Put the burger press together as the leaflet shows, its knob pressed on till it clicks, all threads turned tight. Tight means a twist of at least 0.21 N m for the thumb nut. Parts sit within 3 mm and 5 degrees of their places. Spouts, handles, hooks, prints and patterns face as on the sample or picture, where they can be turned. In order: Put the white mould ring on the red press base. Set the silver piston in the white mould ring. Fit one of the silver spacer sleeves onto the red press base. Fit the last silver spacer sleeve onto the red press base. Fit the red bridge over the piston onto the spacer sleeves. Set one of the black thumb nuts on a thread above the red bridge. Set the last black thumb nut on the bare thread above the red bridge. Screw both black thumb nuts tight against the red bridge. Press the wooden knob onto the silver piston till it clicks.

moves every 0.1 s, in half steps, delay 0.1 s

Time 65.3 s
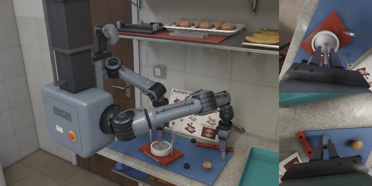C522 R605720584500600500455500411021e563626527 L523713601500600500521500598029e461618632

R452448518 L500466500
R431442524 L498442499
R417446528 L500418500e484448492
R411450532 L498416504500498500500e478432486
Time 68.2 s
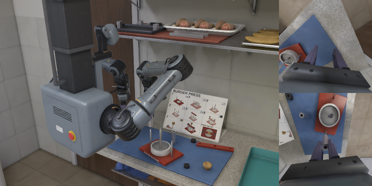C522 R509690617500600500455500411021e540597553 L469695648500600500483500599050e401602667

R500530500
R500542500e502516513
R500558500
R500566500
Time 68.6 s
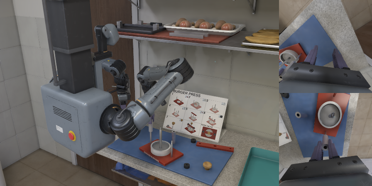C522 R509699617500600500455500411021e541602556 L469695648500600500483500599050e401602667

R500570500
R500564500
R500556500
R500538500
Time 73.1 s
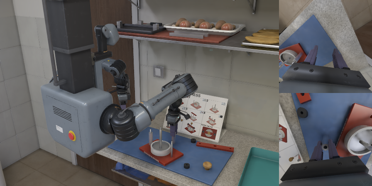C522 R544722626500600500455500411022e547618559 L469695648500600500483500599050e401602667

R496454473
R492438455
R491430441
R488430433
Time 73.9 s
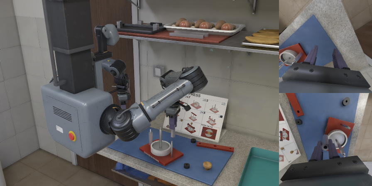C522 R539696603500600501455501411022e554601531 L469695648500600499483501599050e401602667

R486446424
R487454430
R490468450
R495484468
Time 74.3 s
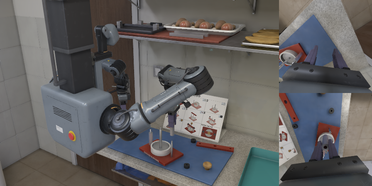C522 R537685587500600501455501411022e555598516 L469695648500600499483501599050e401602667

hold
hold
R500500500
hold
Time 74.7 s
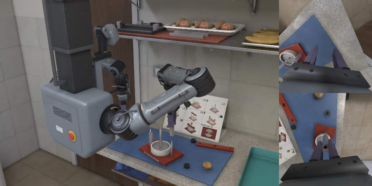C522 R536683584500600500455500411022e555598514 L469695648500600500483500599050e401602667

R501502498
R501512498
R501526498e503504504
R501534498
R500538500
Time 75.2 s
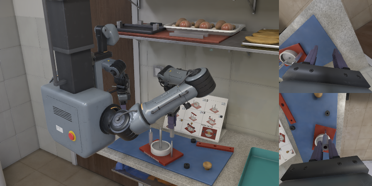C522 R536687584500600500455500411022e556599515 L469695648500600500483500599050e401602667

R500534500
R500530500
R500542500
R500558500
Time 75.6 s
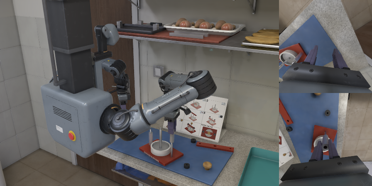C522 R536695584500600500455500411022e558604517 L469695648500600500483500599050e401602667

R500568500
R500568500e508528523
R500564500e508526520
R500556500e507524517
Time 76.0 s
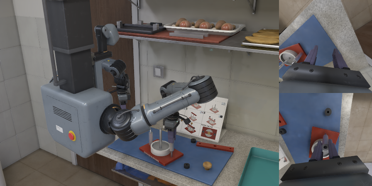C522 R536710584500600500455500411022e560610521 L469695648500600500483500599050e401602667

R500538500e505520512
R500520500
R500508500
hold
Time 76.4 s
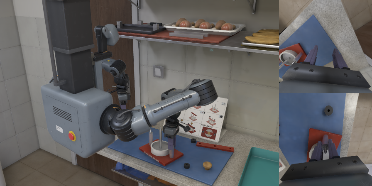C522 R536717584500600500455500411022e561613523 L469695648500600500483500599050e401602667

hold
R500502500500500500518
hold
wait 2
R500500500
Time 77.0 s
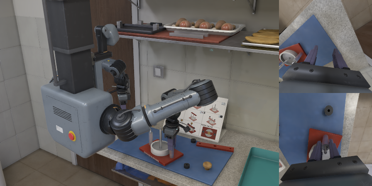C522 R536718584500600500455500411039e561614523 L469695648500600500483500599050e401602667

hold
R500486500
R500462500
R508440502
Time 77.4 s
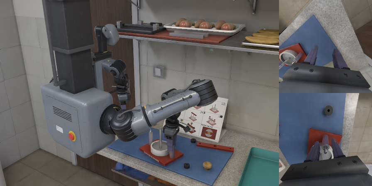C522 R536715584500600500455500411040e560612522 L469695648500600500483500599050e401602667

R521428507500498500500
R544438519500496500515e488468489
R573462530500496500500e491480504
R591488537500496500500e495494518
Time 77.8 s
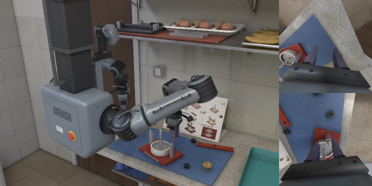C522 R544702587500600500457500410040e558606519 L469695648500600500483500599050e401602667

R598508541500496500500
R598524541500496500500
R597532540501496498500e505534546
R595538539499496497500e505544550
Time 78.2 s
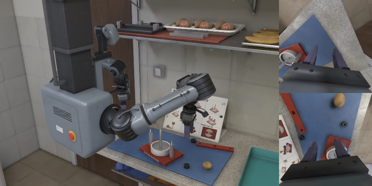C522 R565704596499600500459500409055e559610527 L469695648500600500483500599050e401602667

R593544538e501546557
R592548540501496498500e497548562
R589554538e494560567
R584560533501496498500e488574573
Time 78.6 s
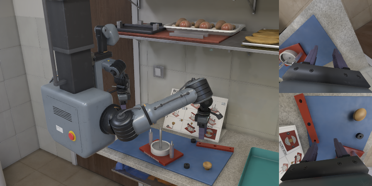C522 R586714604500600500462500408055e558621541 L469695648500600500483500599050e401602667

R576564531500496500500e479578577
R558558524e473572572
R533546515501498498500e478556545
R512530507e490536519
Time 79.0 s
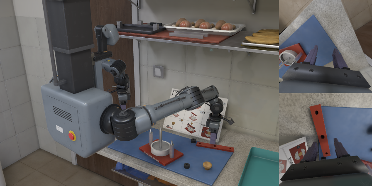C522 R600726610499600500464500407055e553636556 L469695649500600500483500599050e401602667

hold
R502504501
hold
R500500500
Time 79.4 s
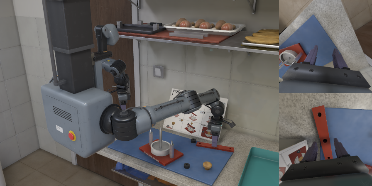C522 R601729610500600500464500407055e552639557 L469695648500600500483500599050e401602667

R500502500
R502510501
R502520501
R502526501
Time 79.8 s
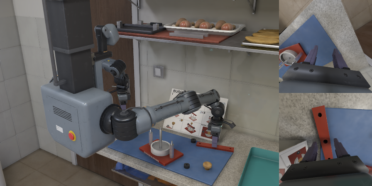C522 R602731611500600500464500407055e552640557 L469695648500600500483500599050e401602667

R502526501500500500468
R499520502
R500512500
hold
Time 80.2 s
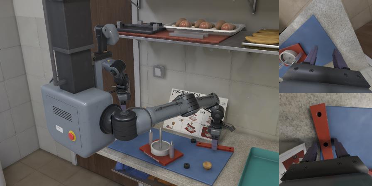C522 R602735611500600500464500407055e551643559 L469695648500600500483500599050e401602667

hold
hold
hold
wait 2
R500486500
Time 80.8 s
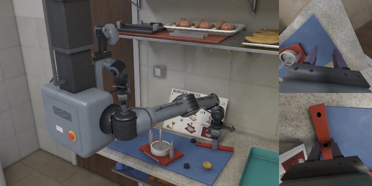C522 R602735611500600500464500407035e551644559 L469695648500600500483500599050e401602667

R496468500500502500500
R479446498500508500500 L500500500
R457430495500512500500
R438424492500514500500
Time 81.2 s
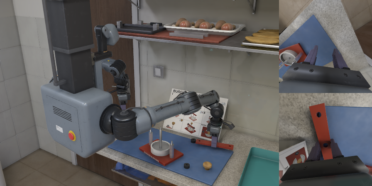C522 R598727610500600500460501408035e555634551 L469695648500600500483500599050e401602667

R424430489499514502500e521442443
R415436489499514502500e512442452
R413440490499516502500e504440459
R411444489499516502500e498444465
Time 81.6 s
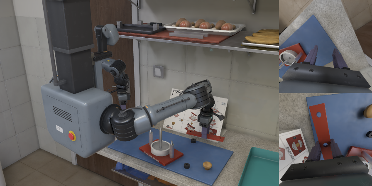C522 R581712608501600500451501413035e559621539 L469695648500600499483501599050e401602667

R409446488499514502500e494446472
R407450487499514502500e492450477
R406452489499514502500e487450482
R405456488499516502500e484452487
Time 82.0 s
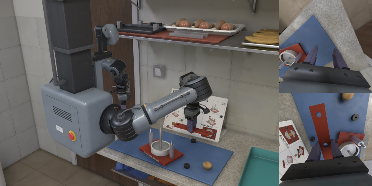C522 R561700605501600500441501419035e557610534 L469695648500600500483500599050e401602667

R402456489499516502500e480450491
R402460489499516502500e477452497
R400464488499516502500e481464501
R402472489499518502500e487480507
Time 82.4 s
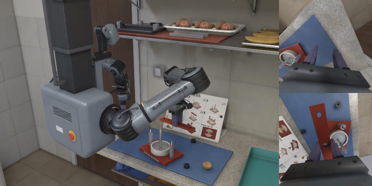C522 R540691603501600500432501427035e553600532 L469695648500600500483500599050e401602667

R413484490499518502500e483478511
R438500492499514502500e480476512
R466510496499510502500e488488510
R485508499
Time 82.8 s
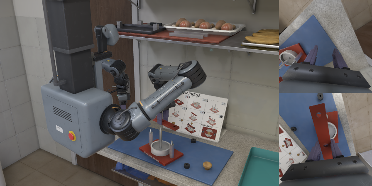C522 R524689600500600500424500435035e550596534 L469695648500600500483500599050e401602667

R496504500
hold
hold
R500512500
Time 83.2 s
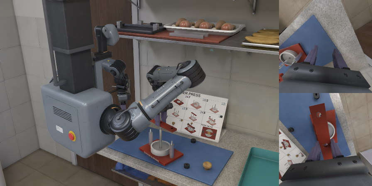C522 R523690600500600500423500436035e550597535 L469695648500600500483500599050e401602667

R500526500
R500532500
R501532498
R501536498
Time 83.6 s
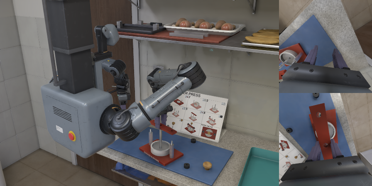C522 R523695600500600500423500436035e551600537 L469695648500600500483500599050e401602667

R502540501
R501538503
R500534500e502514513
R501534498e501510512
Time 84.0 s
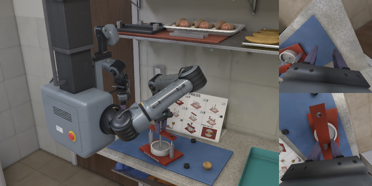C522 R523704601500600500423500436035e552605540 L469695648500600500483500599050e401602667

R500532500
R500526500
R500520500
hold
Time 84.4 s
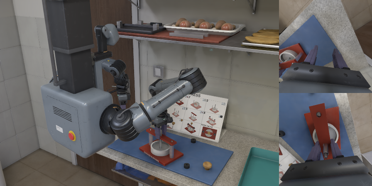C522 R523711600500600500423500436035e553608542 L469695648500600500483500599050e401602667

hold
R500500500
hold
R500500500500500500516
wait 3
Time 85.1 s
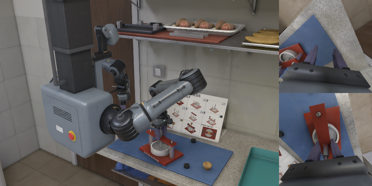C522 R523712600500600500423500436035e553608542 L469695648500600500483500599050e401602667

hold
hold
R500496500
R503478499
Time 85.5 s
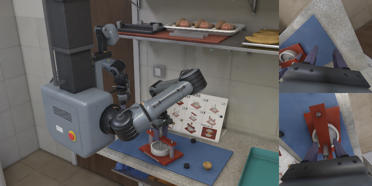C522 R523711600500600500423500436051e553608541 L469695648500600500483500599050e401602667

R509458496500496500500
R532448483500488500500
R560448468500484500500
R581464466500480500500e510482435
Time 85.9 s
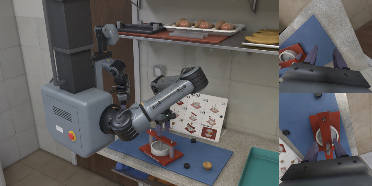C522 R530701597500600501428500431051e554603532 L469695648500600500483500599050e401602667

R593484475498476499500e508492450
R597502497500474500500e506504480
R594514523500472500500e510520507
R584526547500472500500e508536540
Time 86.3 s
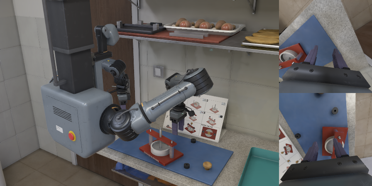C522 R551700596499600500443500418051e556604526 L469695648500600500483500599050e401602667

R570536564500474500500e498534564
R556542577501476498500e492540579
R547546582501476498500e487548584
R543554582501476498500e481552587
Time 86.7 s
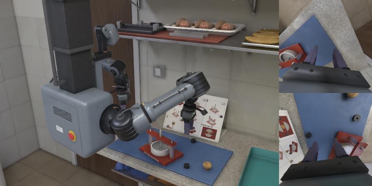C522 R564709611499600500460499409051e555613542 L469695648500600500483500599050e401602667

R537558579501476498500e476564587
R532564567501478498500e475570577
R526568554501480498500e475572564
R514556533501486498500
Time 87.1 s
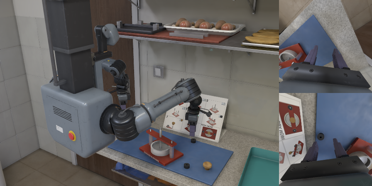C522 R572722626500600500476500403051e549627559 L469695648500600500483500599050e401602667

R505540516500492500500
R502522505
hold
hold
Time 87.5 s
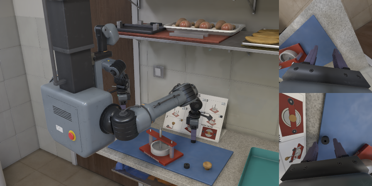C522 R573728628500600500479499402051e548632562 L469695648500600500483500599050e401602667

hold
R499508502
R499518502
R500526500
R500530500501500498470
